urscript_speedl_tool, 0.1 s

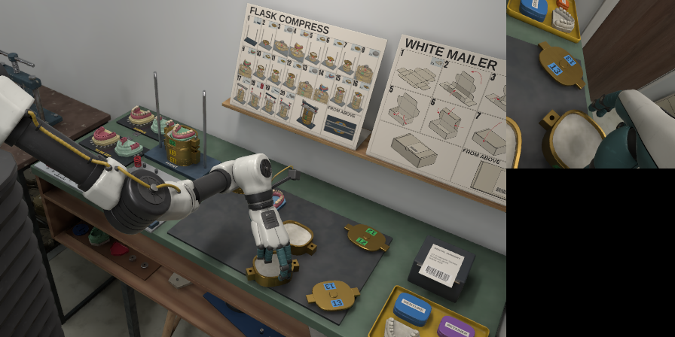R 90 878 829, -1 100 0, 43 0 -90, 95, tips 15 -8 124, 24 102 125, 7 102 125, -10 40 66, -21 39 60. Base. Camera 934, 3 59 80, 100 -5 0

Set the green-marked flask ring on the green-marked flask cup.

speedl(in_tool([0.009, 0.002, 0.026, 0.00, 0.00, 0.00]), a=5)
rq_move(32)
set_thumb([0.000, 0.000, 0.000])
set_index([0.000, 0.000, 0.000])
set_middle([0.000, 0.000, 0.000])
set_ring([0.000, 0.000, 0.000])
set_little([0.000, 0.000, 0.000])
set_base([0.000, 0.000, 0.00])
